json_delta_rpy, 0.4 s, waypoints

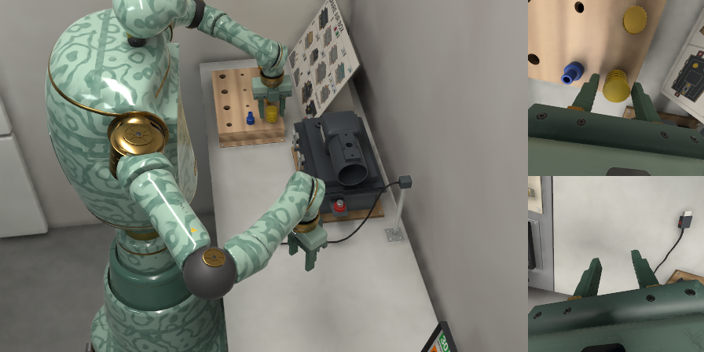R 387 -309 181, 1 -1 -100, -55 84 -1, 46. L 370 314 75, 0 1 -100, 100 6 0, 49. Base. Camera 245 -1229 1397, 4 70 -72, 100 -7 -1

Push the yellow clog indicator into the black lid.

{"right": {"position": {"x": 0.1, "y": -0.1, "z": -0.1}}, "left": {"position": {"x": 0.6, "y": 0.1, "z": 0.2}, "rotation": {"roll": 0.0, "pitch": -0.1, "yaw": 0.0}, "grip": 0.04}, "base": {"forward": 0.2, "left": 0.0, "turn_left": 0.0}}
